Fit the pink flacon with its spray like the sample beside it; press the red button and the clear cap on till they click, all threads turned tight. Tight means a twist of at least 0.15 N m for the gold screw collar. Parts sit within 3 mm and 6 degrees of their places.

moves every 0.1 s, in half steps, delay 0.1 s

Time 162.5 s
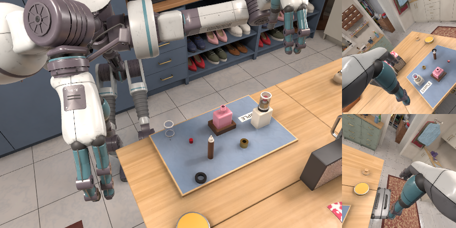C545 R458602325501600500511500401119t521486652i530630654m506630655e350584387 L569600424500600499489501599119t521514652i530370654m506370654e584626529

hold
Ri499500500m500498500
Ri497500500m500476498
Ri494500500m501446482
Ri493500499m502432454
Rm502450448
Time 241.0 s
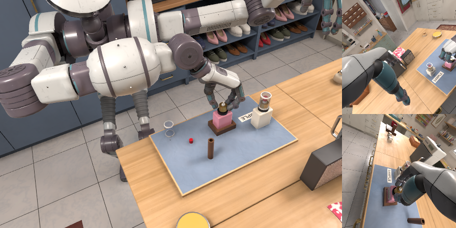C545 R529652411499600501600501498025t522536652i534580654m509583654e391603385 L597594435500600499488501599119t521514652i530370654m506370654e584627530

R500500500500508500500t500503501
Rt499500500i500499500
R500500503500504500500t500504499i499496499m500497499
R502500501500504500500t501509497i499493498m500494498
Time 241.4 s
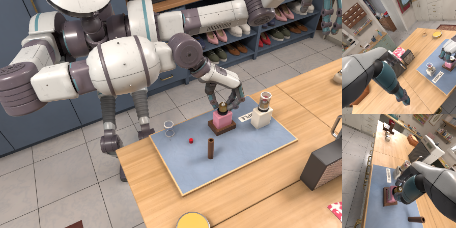C545 R529652411500600501600501494024t521538653i534581655m509583654e391602385 L597594435500600499488501599119t521514652i530370654m506370654e584627530

R500500500500508500500t502515496i499491498m500491498
R499500502500518500500t501512497i499494499m500493498
R499500502500534500500t500508498i500497500m500495499
R500500503500556500500e514462515
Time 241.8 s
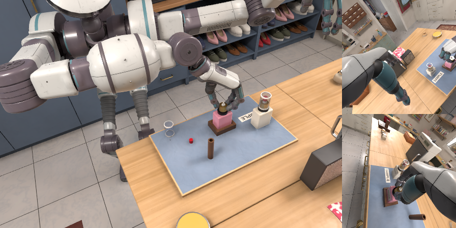C545 R529652411500600501599501484018t522541652i533577654m509581654e391599386 L597594435500600500488501599119t521514652i530370654m506370654e584627530

R500500503500572500500t501509498i499496499m499494498e529468519
R500502503499584502500t501511497i499495498m499492497
R502502501499588502500t502513496
R502502501497590500500i499495498
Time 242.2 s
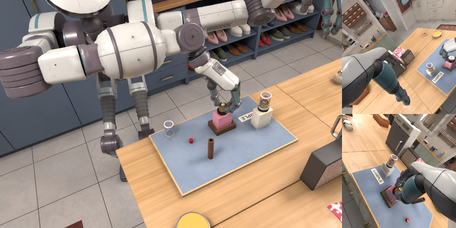C545 R529652412500600502576501436017t521541653i533577654m509581654e396592390 L597594435500600500488501599119t521514652i530370654m506370654e584627530

R500502503498590503500t502514496i499494498m500491497
R502502501498592503500t501513496
R502502501498592503500
R502502501498590503500
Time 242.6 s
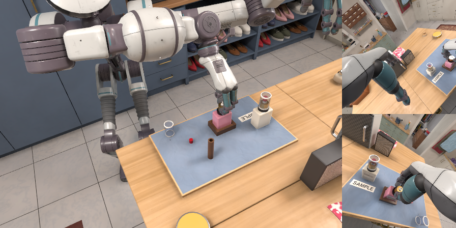C545 R529652412501600501521501402017t522542652i533577654m509581654e411583400 L597594435500600500488501599119t521514652i530370654m506370654e584627530

R502502501499582504500
R500502503500550503500
R499502502499518502500
hold
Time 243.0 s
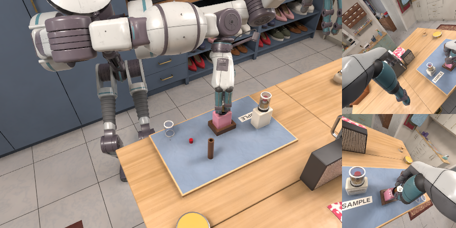C545 R530652412501600501475501403017t522541652i533577654m509581654e425582409 L597594435500600499488501599119t521514652i530370654m506370654e584627530

hold
hold
hold
R500502500502504501500t500507498i500497499m500495498e504510498
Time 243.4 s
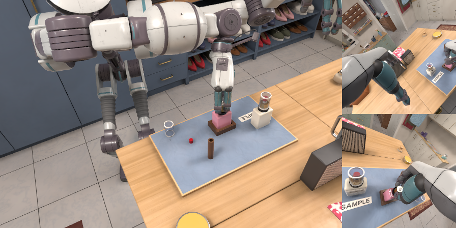C545 R530652412500600500475500403017t522541652i533577654m509581654e426582409 L597594435500600499488501599119t521514652i530370654m506370654e584627530

R498502499502506501500t501500500i500500501m500499500e505514496
Rt500499500i500501500m500501500e504514495
R499502502500498500500
R499502502500490500500t500500499i500501500m500501500
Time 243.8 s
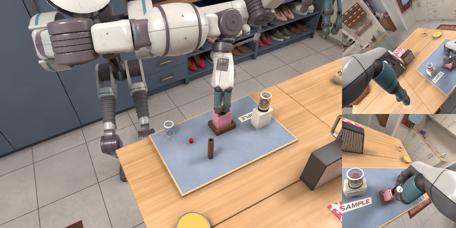C545 R530652412500600501472501404020t522539653i534578654m509582654e427584409 L597594435500600499488501599119t521514652i530370654m506370654e584627530

R499500502500478500500t500499500i500502500m500502500
R499500502500448500500t500498500i500503500m500503500
R497500500501420498500t499498500
R496500499501408498500i499502499m500501500
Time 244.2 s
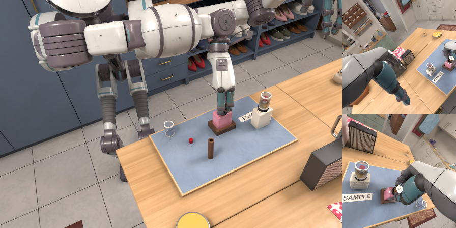C545 R530652412499600500499500400024t522538653i534581654m509584654e422584406 L597594435500600499488501599119t521514652i530370654m506370654e584627530

R496498499501404498500m500498500
R498500499501404498500
R498500499502404497500i500499500
R498500499502404497500
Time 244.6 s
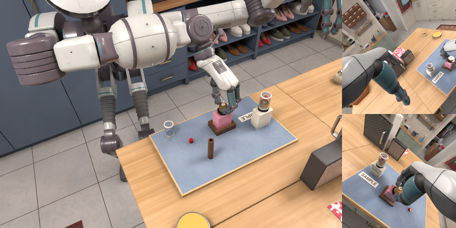C545 R529652412499600500562501422025t521537652i533582653m509583654e405587395 L597594435500600499488501599119t521514652i530370654m506370654e584627530

R497500498502404497500e432526467
R497500498504412498500t500499500i500498500e449506482
R498496499502420497500e466516485
R501498498502438497500
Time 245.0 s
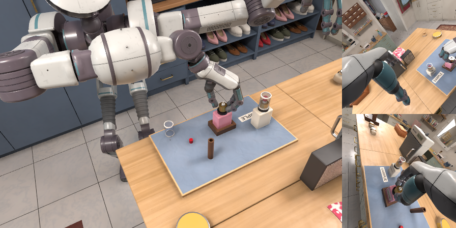C545 R529652412499600500597501476025t521537652i533581653m509583655e392593388 L597594435500600499489501599119t521514652i530370654m506370654e584627530

R502498497502468497500
R501500498503490500500
Rt500498501i500501501
Ri500502501
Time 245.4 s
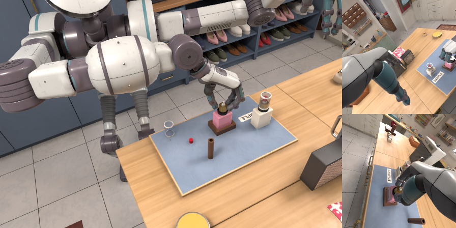C545 R529652411500600501600500497025t521536652i533580653m509583654e390599386 L597594435500600500488501599119t521514652i530370654m506370654e584627530

R500500500500502500500t500501501i500501501m500497500
R500502500500504500500t500505500i500496500m500495500
R500502500500506500500m500499500
R499502502500506500500t500504500i500495500m500501500
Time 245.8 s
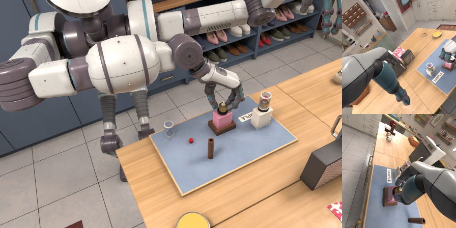C545 R529652411500600501600500495022t521537653i533580654m509581655e391598386 L597594435500600499488501599119t521514652i530370654m506370654e584627530

R499502502500506500500t500502499i500501500m500498499
Rt501507498i500499499m499494498
R500502500500508500500t501510497i499497498m499492497
R500502500500518500500i499496499
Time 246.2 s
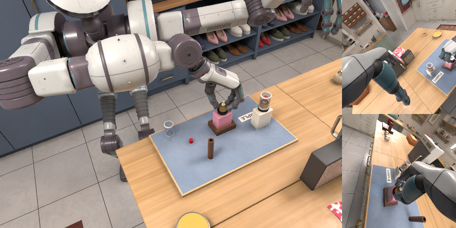C545 R529652412500600501600500492019t521540653i533578654m509581654e390597386 L597594435500600499488501599119t521514652i530370654m506370654e584627530

R499502502500534500500m500493498
R499500502500554500500i500496499e515472513
R499500502499570502500t501510497i500495499m500492498e529470519
R500502503499580502500t501512496
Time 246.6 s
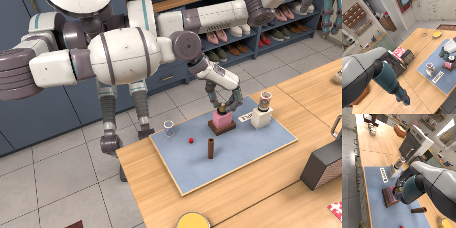C545 R529653412500600502593500463018t522541653i533577654m509580654e392592388 L597594435500600499488501599119t521514652i530370654m506370654e584627530

R502502501499586502500t501513496i499494498m500491497e561464535
R502502501499590502500e571488532
R502502501499592502500
R502502501498592503500
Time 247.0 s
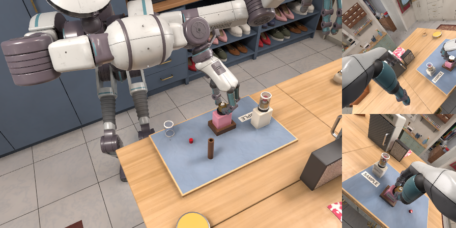C545 R529653412501600502553501415017t522541652i534577654m509580654e403587394 L597594435500600499488501599119t521514652i530370654m506370654e584627530

R500502503498590503500
R500502503499590504500
R500502500499584504500
R499502502498554503500
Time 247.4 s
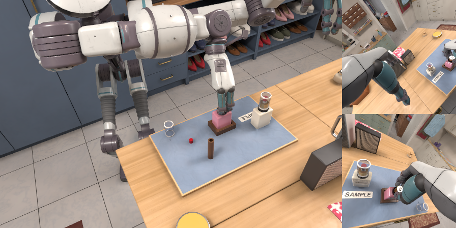C545 R529653412501600502491502400017t522541652i534577654m510580654e419583404 L597594435500600499488501599119t521514652i530370654m506370654e584627530

R499502502499522502500
hold
hold
R500500500500500500500
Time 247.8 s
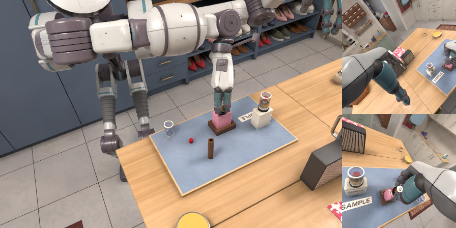C545 R529653412501600501474501403017t522541652i534577654m509580654e426583408 L597594435500600499488501599119t521514652i530370654m506370654e584627530

hold
hold
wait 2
R497502500502504501500t500506498i499497499m500496498
R497502500502506501500t501500500i500499500m500499500
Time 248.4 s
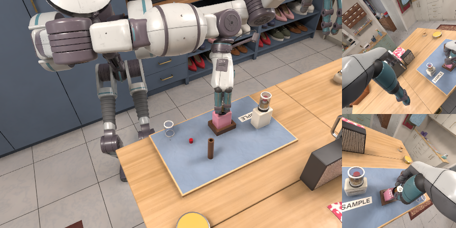C545 R530653412501600501474501403017t522541652i534577654m509580654e426583408 L597594435500600499488501599119t521514652i530370654m506370654e584627530

R499502502t500499500i500501500m500501500
R499502502500498500500
R499502502500490500500t499500500i500501500m500501500
R499502502500478500500t500499500i500501500m500502500
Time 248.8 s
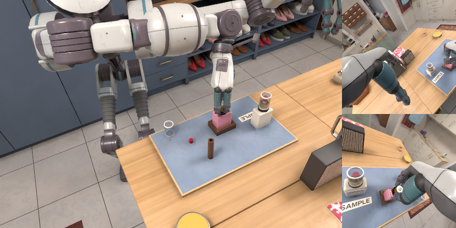C545 R529653412500600501473501404021t523539653i534579654m510581654e426584409 L597594435500600499488501599119t521514652i530370654m506370654e584627530

R497500500500448500500t499498500i500503500m500503500
R497500500500420500500t500498500m500502500
R496498499501408498500
R496498499501406498500
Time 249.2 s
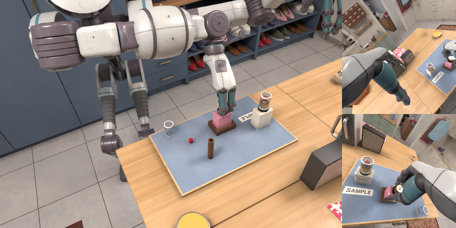C545 R529653412499600500516501401026t522537653i534582654m510583654e418583403 L597594435500600499488501599119t521514652i530370654m506370654e584627530

R498498499502404497500
R498500499502404497500i499499499
R498500499502406497500
R498500499502408497500i500498500m500499500e435532467
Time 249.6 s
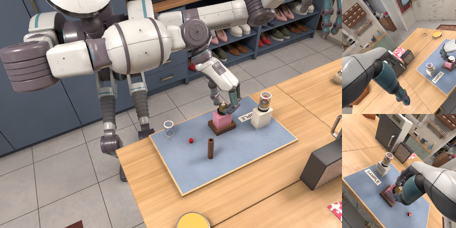C545 R529653412499600500575501434026t522537653i534582654m510583654e401590392 L597594435500600499488501599119t521514652i530370654m506370654e584627530

R498500499502412497500e451526476
R500496497501420498500
R501498498502436497500
R500502497504466498500i500499500
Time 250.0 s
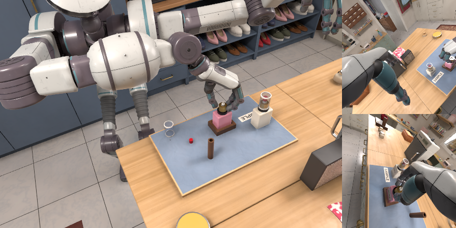C545 R529653412499600500599500488025t522537653i534580654m510583655e391597386 L597594435500600499488501599119t521514652i530370654m506370654e584627530

hold
R502498501500500500500m500499499
hold
hold
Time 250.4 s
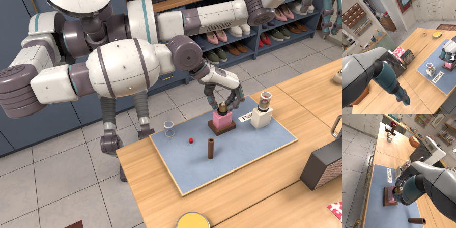C545 R529653411500600501600500497024t522537653i534580654m510583654e390603385 L597594435500600499488501599119t521514652i530370654m506370654e584627530

R498502499500504500500t499501501i500500501m499500501
R498500499500506500500t499503501i500498501
R500500500500506500500t499503500i500497500m500501500
R500500500500506500500t500501499i500500499m500498499
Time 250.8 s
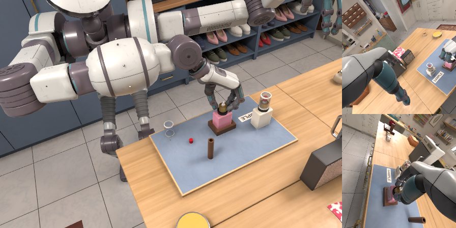C545 R529653411500600501600500494023t522538654i534579655m509583655e390602385 L597594435500600499488501599119t521514652i530370654m506370654e584627530

R500500500t500505498i499498499m500496499
R500498500500506500500t501510497i499496499m500494498
R501498498500514500500t500505499i499498500m500497499
R500498500500526500500t500506499i500498500m500496499
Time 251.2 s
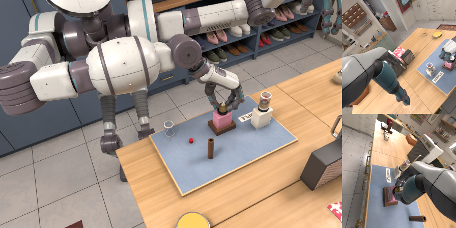C545 R529653411500600501599500490018t522541652i533578654m509581654e390601385 L597594435500600499488501599119t521514652i530370654m506370654e584627530

R500498500500546500500t501507498i500497499
R500498500500566500500t501508498m500495499e524474515
R499498502499580502500t501509498i499495499m499493498
R502500501500586500500t501511497
